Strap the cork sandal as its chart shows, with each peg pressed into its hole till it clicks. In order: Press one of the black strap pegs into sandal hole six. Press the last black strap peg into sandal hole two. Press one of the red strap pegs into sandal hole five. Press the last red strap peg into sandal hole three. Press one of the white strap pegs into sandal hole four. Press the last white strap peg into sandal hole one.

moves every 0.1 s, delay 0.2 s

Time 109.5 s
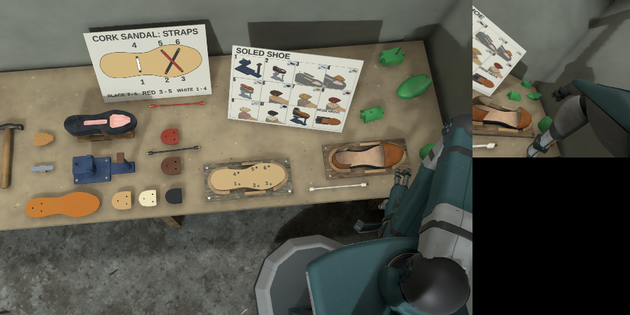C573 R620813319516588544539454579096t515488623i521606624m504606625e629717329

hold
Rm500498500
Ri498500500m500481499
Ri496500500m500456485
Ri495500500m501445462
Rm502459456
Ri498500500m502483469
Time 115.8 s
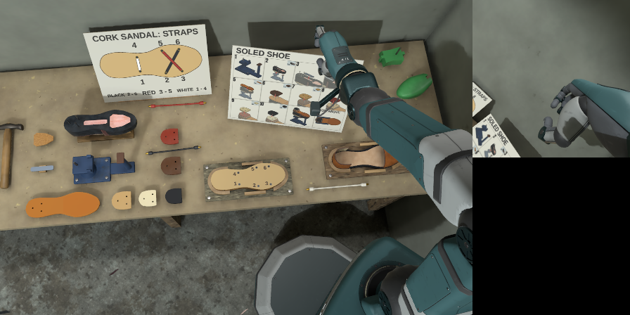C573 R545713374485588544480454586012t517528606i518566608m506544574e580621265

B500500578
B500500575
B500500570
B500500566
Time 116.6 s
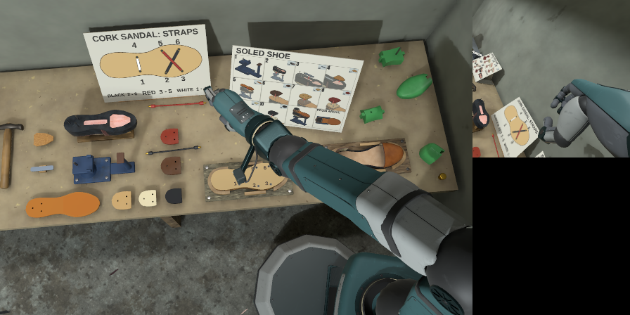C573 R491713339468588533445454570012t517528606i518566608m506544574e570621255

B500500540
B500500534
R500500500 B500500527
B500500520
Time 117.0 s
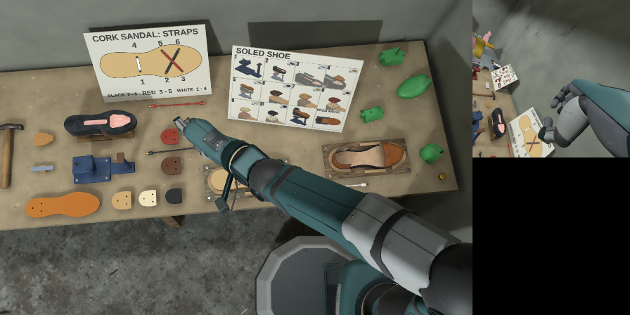C573 R479713323463588529436454561012t517528606i518566608m506544574e568621251

R500500501 B500500514
hold
hold
hold
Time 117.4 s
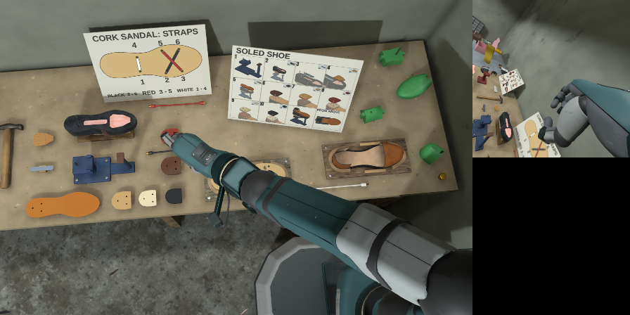C573 R474713317462588527433454558012t517528606i518566608m506544574e567621249

B500500500
R500503500e500503500
R500508500e500508500
R500512500e500513500
R500516500e501517500
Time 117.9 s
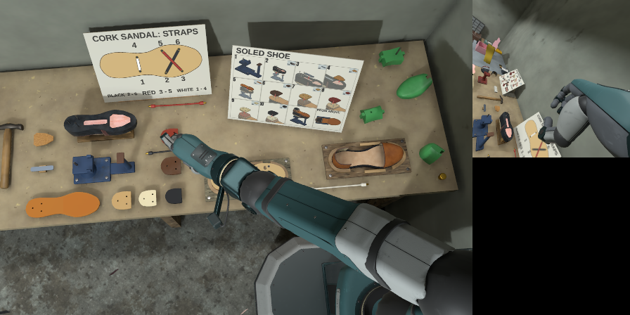C573 R474714317462588527433454558012t517528606i518566608m506544574e567621249

R500520500e500520500
R500524500e498521502
R500525500e497521502
R500524500e498521502
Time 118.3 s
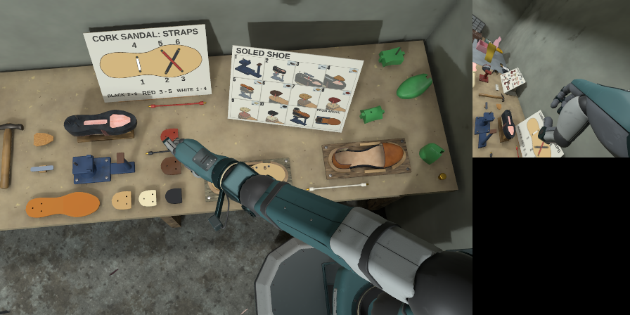C573 R474722317462588527433453558012t517528606i518566608m506544574e567628249

R500521500e499521500
R500520500e500520500
R500519500e501520499
R500520500e501520499
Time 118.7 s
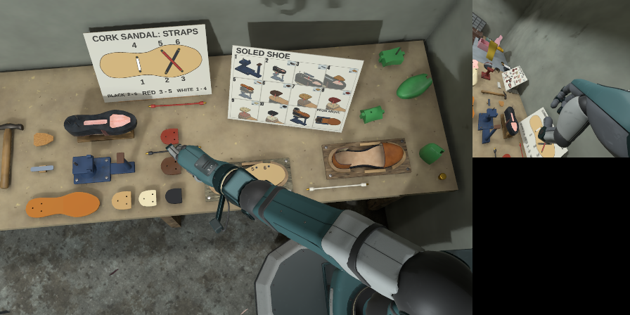C573 R474733317462588527433454558012t517528606i518566608m506544574e566637250

R500521500e500521500
R500522500e500521500
R500520500e501521499
R500520500e501521499
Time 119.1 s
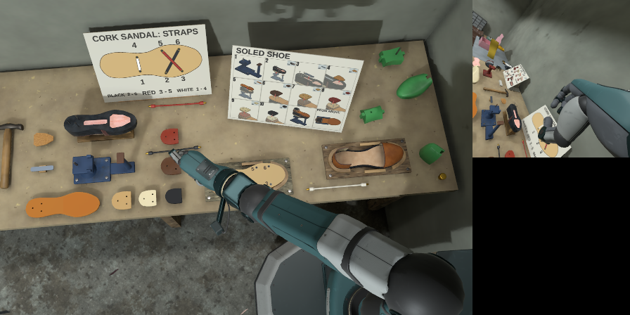C573 R474742317462588527433454558012t517528606i518566608m506544574e566647250

R500521500e500521500
R500522500e499521500
R500521500e500520500
R500520500e500520500
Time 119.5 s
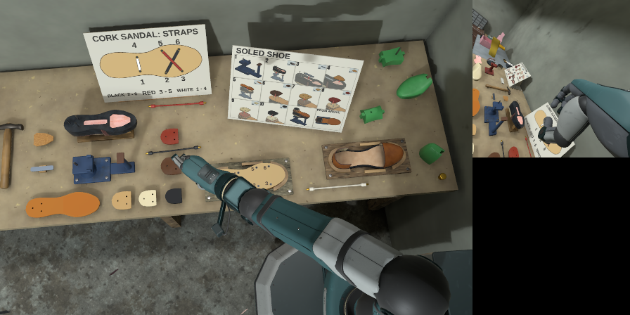C573 R474751317462588527433454558012t517528606i518566608m506544574e566656249

R500520500e500520500
R500520500e500520500
R500518500e501520499
R500519500e501520499
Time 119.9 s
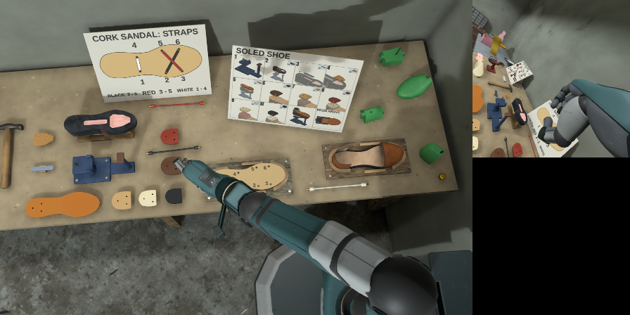C573 R474760317462588527433454558012t517528606i518566608m506544574e566665250

R500521500e500521500
R500521500e500521500
R500519500e501520499
R500516500e503519498
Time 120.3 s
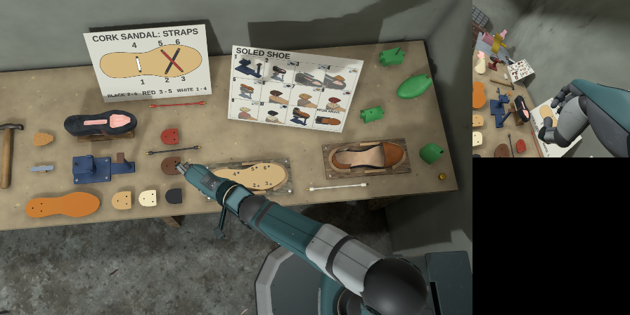C573 R474769317462588527433454558012t517528606i518566608m506544574e566674249

R500511500e503516497
R500506500e502509498
hold
hold
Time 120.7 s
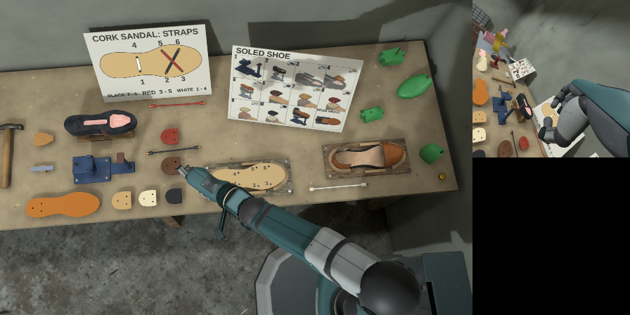C573 R474775317462588527433454558012t517528606i518566608m506544574e567683249

hold
R500503500
R500506500e500506500
R500511500e501511500
R500515500e501516499
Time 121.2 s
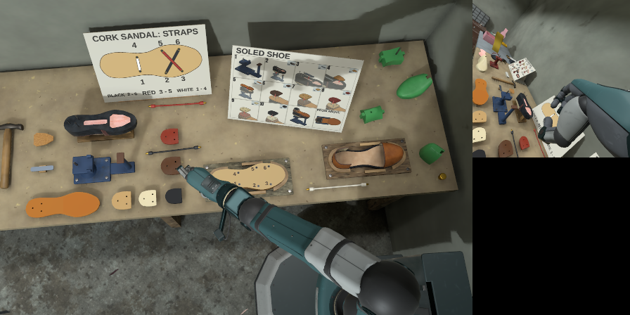C573 R474776317462588527433453558012t517528606i518566608m506544574e567683249

R500519500e500519500
R500523500e499521501
R500526500e497522503
R500525500e497522502
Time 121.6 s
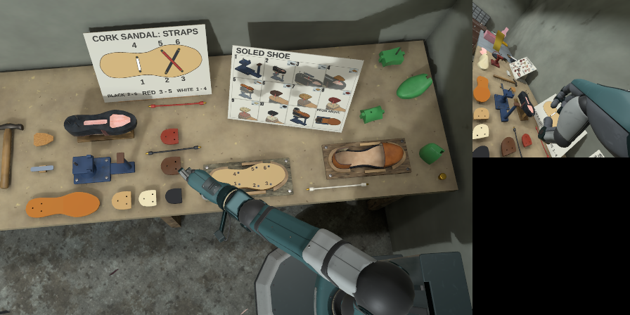C573 R474782317462588527433454558012t517528606i518566608m506544574e567690249

R500522500e499521501
R501521500e500520500
R500521500e500520500
R500519500e501520500
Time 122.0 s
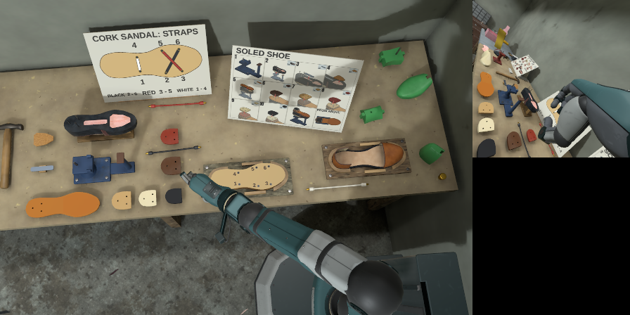C573 R474793317462588527433454558012t517528606i518566608m506544574e566699249

R500520500e500520500
R500520500e500520500
R500521500e500520500
R500520500e501520500
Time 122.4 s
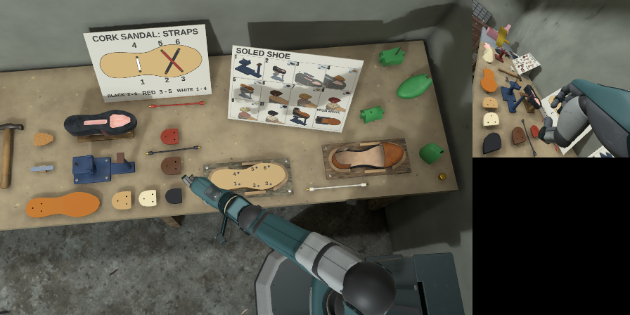C573 R474802317462588527433454558012t517528606i518566608m506544574e566708250

R500520500e500520500
R500519500e500520500
R500520500e500520500
R500519500e501520499
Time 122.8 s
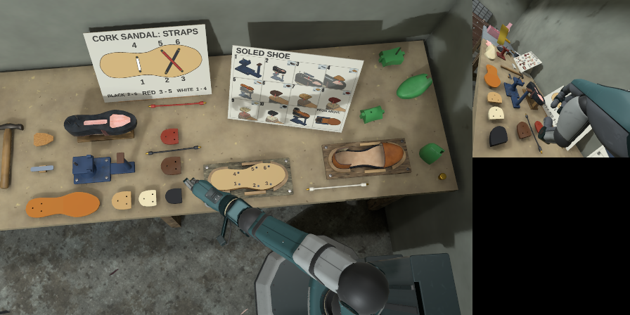C573 R474811317462588527433454558012t517528606i518566608m506544574e566717250

R500521500e500521500
R500521500e500521500
R500521500e500521500
R500520500e500521500
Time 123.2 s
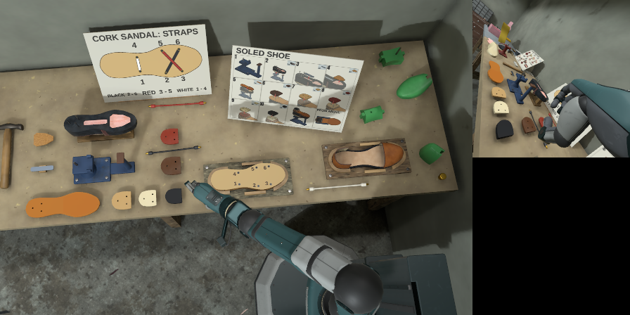C573 R474820317462588527433454558012t517528606i518566608m506544574e566726249

R500521500e500521500
R500521500e500521500
R500520500e500520500
R500518500e501519499
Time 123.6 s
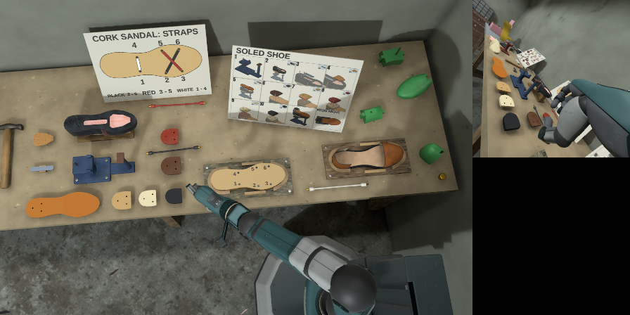C573 R474829317462588527433453558012t517528606i518566608m506544574e566735249

R500514500e504519497
R500509500e504513497
hold
hold
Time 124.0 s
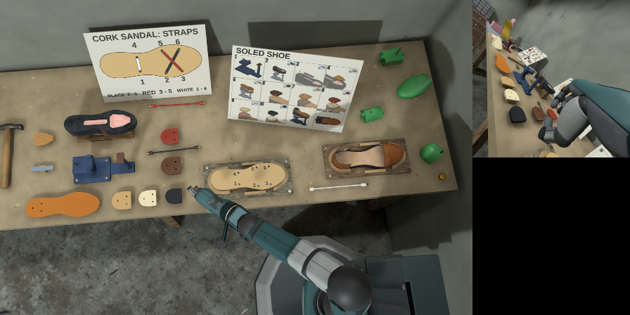C573 R474837317462588527433454558012t517528606i518566608m506544574e566744249

hold
hold
hold
R489504514495503501500
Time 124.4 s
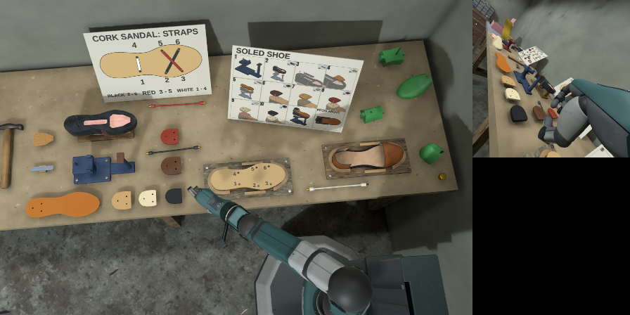C573 R474838317462588527433454558012t517528606i518566608m506544574e567745249

R478507529490506501500
R472510538488508501500
R470509540487509502500
R469509541487509502500
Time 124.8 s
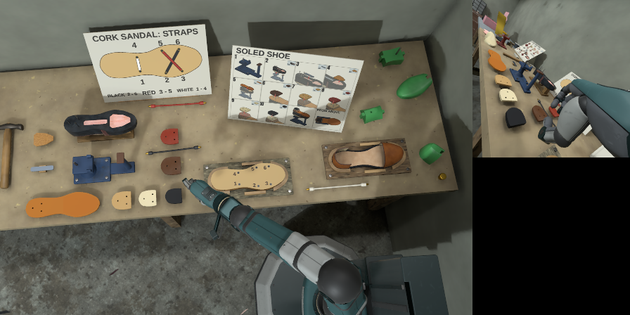C573 R468840325463590520437459566012t517528606i518566608m506544574e562747253

R469510543487510502500
R469510543487510502500
R469510542487510502500
R469510542488510502500
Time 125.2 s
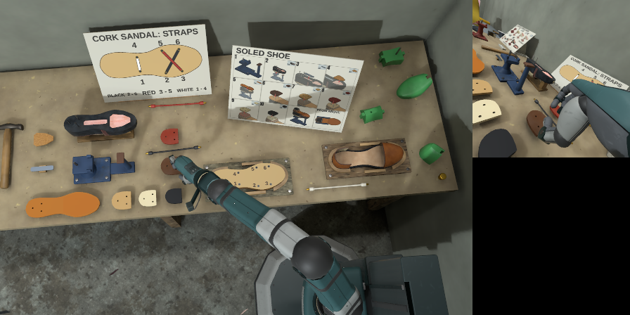C573 R454844342462592507449473581012t517527606i518566608m506544574e549756266

R470510543488510502500
R471509542489511502500
R472509539490510502500
R476507532491508502500
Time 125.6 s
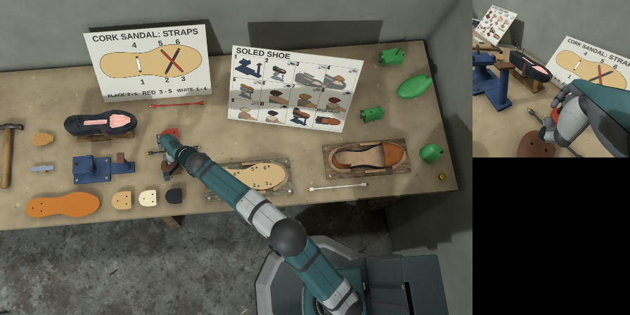C573 R440849360461592495462489592012t517528606i518566608m506544574e536771279

R483506524494506502500
R492503513497504501500
hold
R500499501
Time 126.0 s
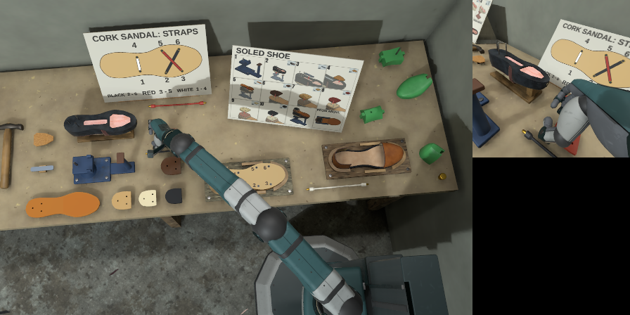C573 R431851371458590488472500596012t517528606i518566608m506544574e527791290

hold
R499502499
R495513491501499501500
R492526482501497501500
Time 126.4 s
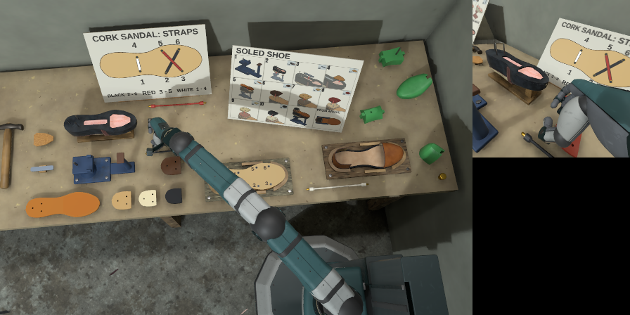C573 R431852372458590488473500596012t517527606i518566608m506544574e526793291

R491532480501497500500
R491532482500497500500
R494527489
R498520495
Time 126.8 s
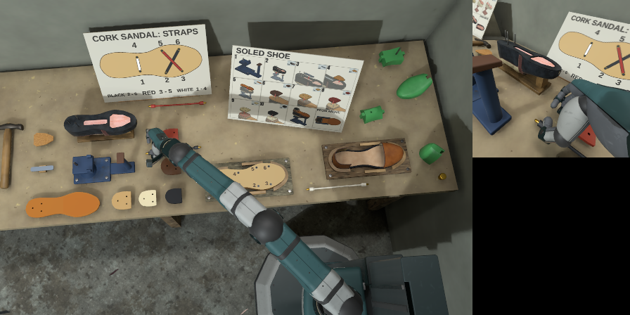C573 R427863365458590487470499595012t517528606i518566608m506544574e525793289

R500512498
hold
hold
hold
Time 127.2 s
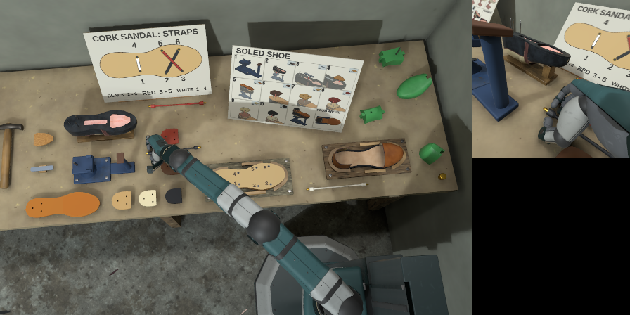C573 R426870363458590487469499595012t517528606i518566608m506544574e523796288

Rt500505500i500495500
R500501500500500499500
Ri500495500
R499501500t500502500i501495500
R499501500500500500500i501495500
Rt500502500i501495500
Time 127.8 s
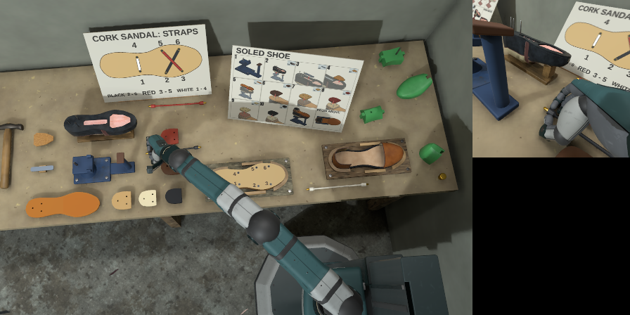C573 R426870363458590486469500595006t518532606i518562608m506544574e523796289

Rt500501499i500497498
Rt501508496i501491495m500500498
Rt502515491i503486490m500500497
Rt502513493i503488493m500500497
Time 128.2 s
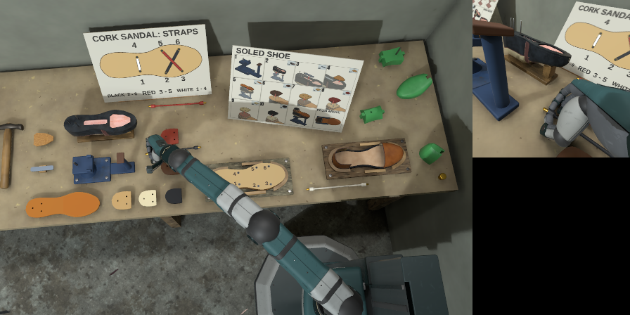C573 R426870363458590486468500595003t518533606i519558608m506544574e523796289

Rt501510496i502491495m500500497
Rt501507498i502492497m500500497
Rm500500497
Rm500500497
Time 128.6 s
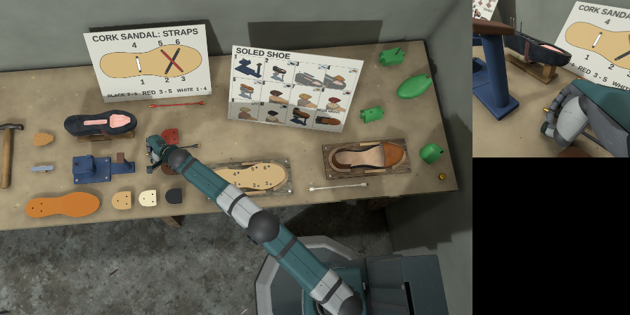C573 R426870363458590486468500595000t518535605i519557607m506544571e523796289

hold
Ri500492495m500500497
hold
Rm500500497
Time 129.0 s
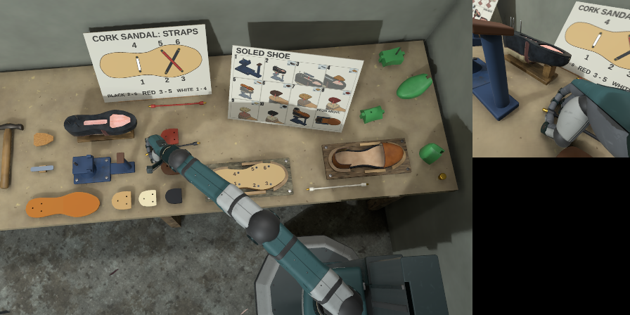C573 R426870363458590486469500595001t518535606i520557608m506544567e523796289

hold
R500500499
R500490499m500501499
R501477499
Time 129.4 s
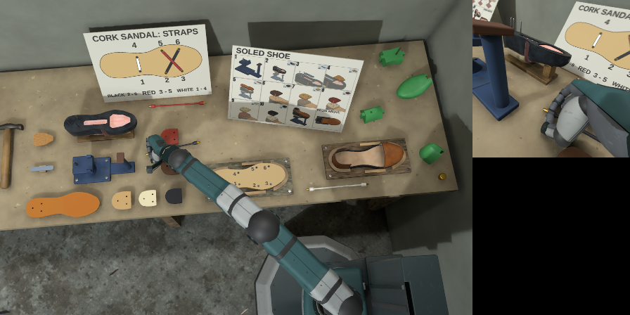C573 R426870363458590486468500595001t518535606i519557608m506544564e523796289

R508467494503497498500
R517464487507493496500
R525465482509490495500t501508496i502491495
R530471478511488494500t501510495i502489494
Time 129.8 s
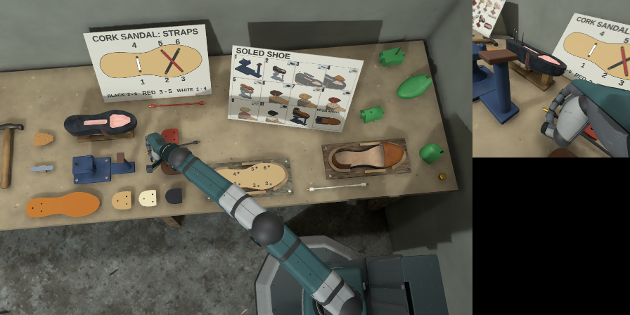C573 R429860361460591488465497594001t518535606i519557608m506545563e525790287

R532476477512488493500t502512493i503488492
R533477479512488493500t502514492i503486491
R536477483512489492500t502516491i503485490
R539478488512489492500t503517490i504483488
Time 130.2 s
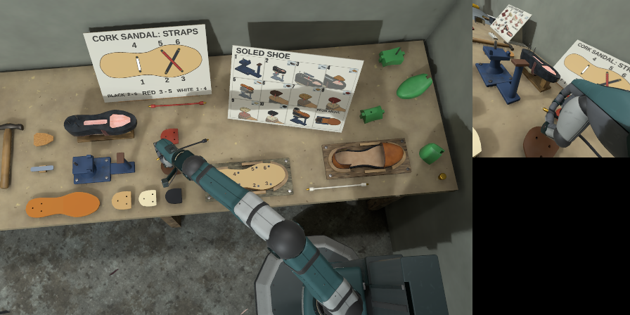C573 R442848352469595498449485585001t518535605i519556607m506545563e535771278

R543480495512491491500
R546482503512492490500
R544485508513492490500i504483489
R540489510513492490500
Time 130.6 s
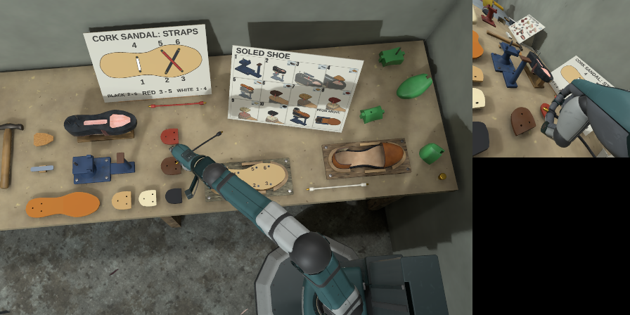C573 R460838349480597512435477573000t518535605i519556607m506545563e548758269

R532493508513492490500
R524496506513491491500
R518498504513491491500t502515493i503486491
R513500502513491492500t501510495i502489493m500501499
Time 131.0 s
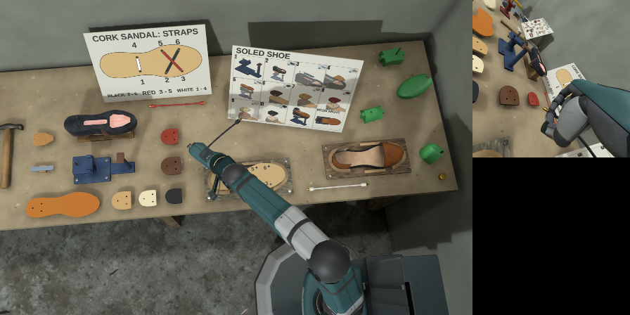C573 R476834352491595530423474559000t518535605i519556607m506545563e557752264

R510500500513491492500t501507497i502492496
R508501499513491492500
R507503499513491492500i497492495
R507503499514491492500
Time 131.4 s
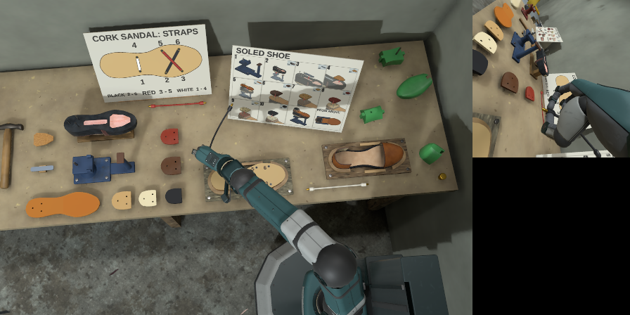C573 R482833353497588548413474542001t517535606i522556608m506546562e560750262

R510503499514492492500
R513503499514493491500
R517504499514493491500
R521505500515494491500
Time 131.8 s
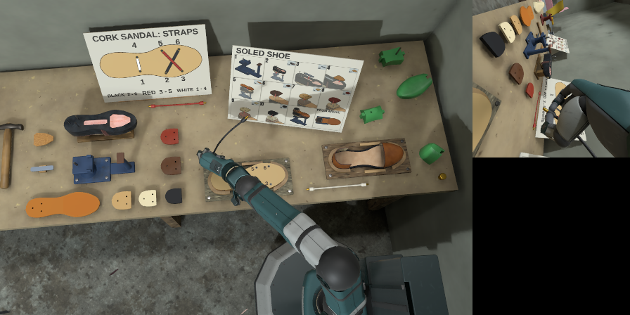C573 R485834354499578563406477526001t518534606i519556608m506546562e562749260

R526505501515496491500
R531506502515497491500
R536507503515499491500t502509496m500499501
R539507504515500491500t501508496
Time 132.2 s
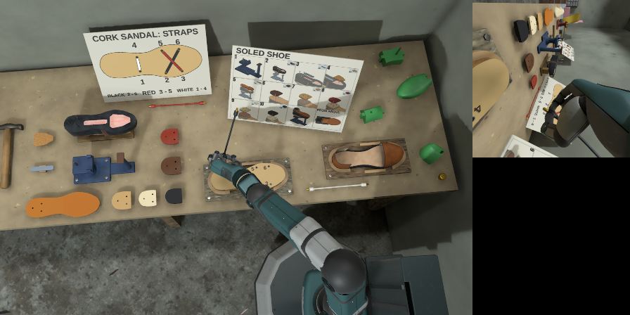C573 R495836354503559581402487512002t518534606i519556608m506546562e565748258

R535506504513501492500t502510495i502491494
R529506504511501493500t501512494i502489493
R519504503507501495500
Rt501508496i500492495m500500499
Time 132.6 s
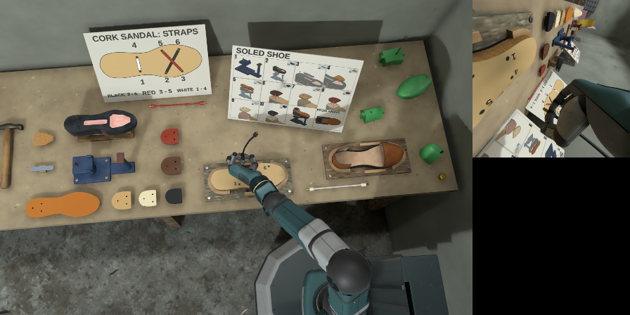C573 R511838355508540591401498510001t518535606i519556608m506545563e567747258

hold
R501500501t503508496
Ri501492496
hold
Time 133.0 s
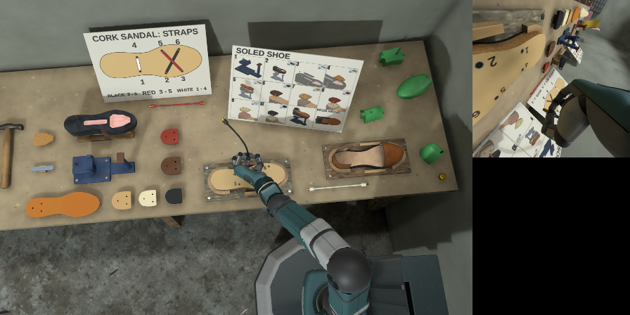C573 R514838356510536593401500511001t517535606i519556607m506545562e568747259

hold
hold
hold
hold
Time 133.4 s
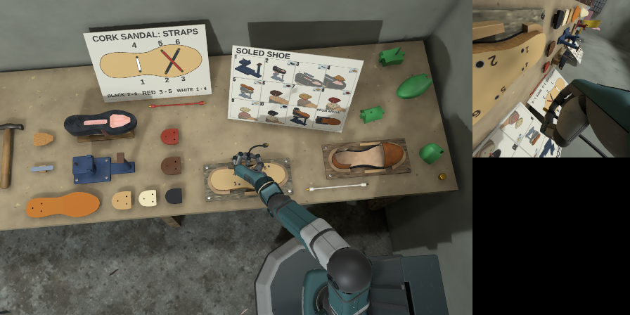C573 R514838356510536593401500511001t519534606i519556608m506545562e568747259

hold
hold
hold
hold
